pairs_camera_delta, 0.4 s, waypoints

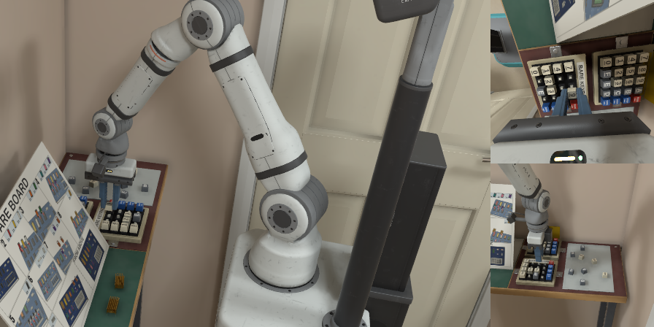R -328 95 1573, -14 85 51, -99 -15 -2, 17. Base. Camera 977, 13 -85 -51

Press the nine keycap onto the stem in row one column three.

position x=+0 y=+4 z=-2 rotation rx=+0.0 ry=-1.8 rz=-1.2 grip=-17 | base forward=+1 left=+0 turn_left=+0.0
